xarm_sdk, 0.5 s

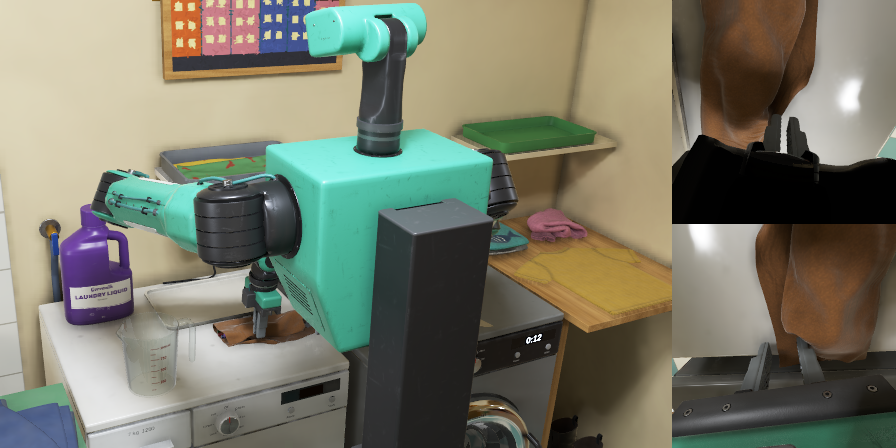R 507 -148 18, 2 1 -100, 99 13 2, 30. L 505 1 40, 8 4 -100, -100 2 -8, 8. Base. Camera -1005 691 991, 80 -47 -38, -49 -87 5
right.set_servo_cartesian([506.6, -147.8, 18.4, 178.6, -0.5, 97.7])
right.set_gripper_position(233)
left.set_servo_cartesian([505.1, 1.2, 40.4, -175.7, 2.1, -91.0])
left.set_gripper_position(63)
base.move(0.0, 0.0, 0.0)

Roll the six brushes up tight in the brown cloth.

right.set_servo_cartesian([507.2, -147.4, 17.9, 178.6, -0.4, 97.7])
left.set_servo_cartesian([504.8, -4.0, 39.6, -175.4, 1.8, -91.0])
left.set_gripper_position(39)
